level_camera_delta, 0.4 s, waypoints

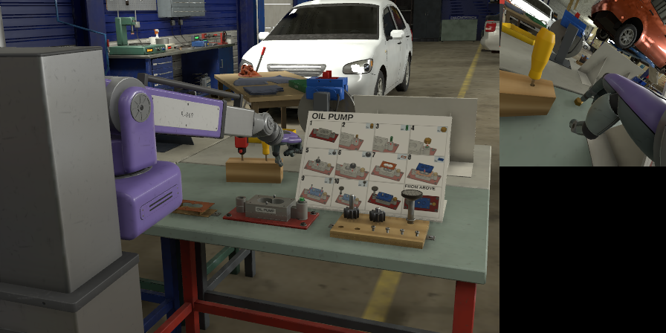R 106 457 1750, 11 92 38, 67 -35 65, 23, tips 15 18 122, 15 77 123, 6 36 87, -8 31 78, -18 32 70. Base. Camera 563, -1 27 96, 100 3 0

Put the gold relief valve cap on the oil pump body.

R552523549514545526499t500501500i500500500m500500500r500500499l500500500
